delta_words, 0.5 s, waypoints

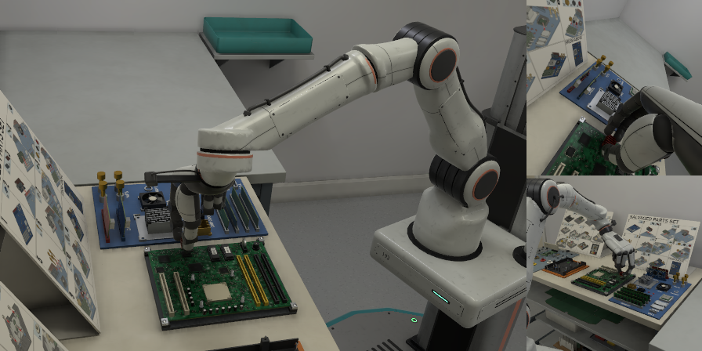R -68 736 1033, 0 100 0, -29 0 96, 15, tips 22 48 177, 34 85 178, 9 84 178, -14 60 80, -31 60 72. Base. Camera 791, 5 49 87, 99 -11 0

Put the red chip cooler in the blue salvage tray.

R up 6 close 15t501524492i498488496m500488495r499502499l501499501 B500500500
